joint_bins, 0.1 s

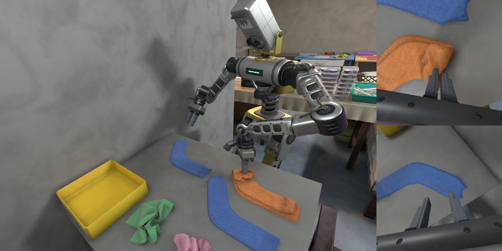R joints 18 36 -32 131 21 -93 42, 423 -176 145, 57 5 -82, 9 -100 0, 36. L joints 71 53 -104 117 59 -77 44, 359 231 43, 8 14 -99, -45 -88 -16, 7. Torso joints 447. Base. Camera 850 722 637, -37 -81 -45, -89 46 -8

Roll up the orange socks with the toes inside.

128 128 128 128 128 128 128 84 128 134 132 124 140 135 118 12 128 128 128 128
